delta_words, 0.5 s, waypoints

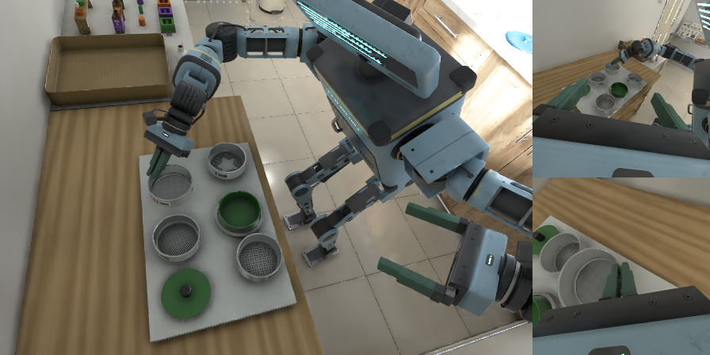R -204 677 454, -38 67 -64, -86 0 51, 5. L 257 405 188, -77 32 55, 60 5 80, 110. Camera 771, 10 82 56, 99 -13 0

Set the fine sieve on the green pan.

R right 153 up 49 near 44 ccw 5 close 5 L right 0
